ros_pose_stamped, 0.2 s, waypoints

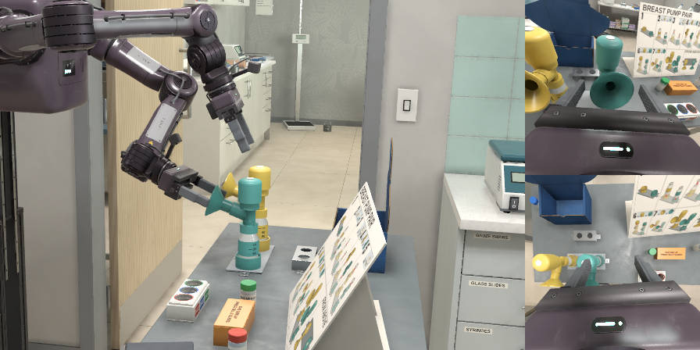R 613 -167 1183, 44 4 -90, 10 -99 0, 80. L 518 -83 1031, 93 -15 -35, -14 -99 6, 100. Base. Camera 920 -1736 1471, -16 96 -22, 98 17 3
right_pose: {position: {x: 0.6130, y: -0.1670, z: 1.1826}, orientation: {x: -0.973, y: -0.049, z: -0.225, w: 0.011}}
right_gripper: {position: 0.0804}
left_pose: {position: {x: 0.5183, y: -0.0830, z: 1.0308}, orientation: {x: 0.819, y: -0.041, z: 0.568, w: 0.064}}
left_gripper: {position: 0.1001}
base: {forward: 0.0000, left: 0.0000, turn_left: 0.000}

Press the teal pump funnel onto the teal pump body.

right_pose: {position: {x: 0.6127, y: -0.1669, z: 1.1828}, orientation: {x: -0.973, y: -0.049, z: -0.225, w: 0.011}}
left_pose: {position: {x: 0.4980, y: -0.0811, z: 1.0378}, orientation: {x: 0.819, y: -0.032, z: 0.571, w: 0.054}}
base: {forward: 0.0001, left: 0.0001, turn_left: 0.001}
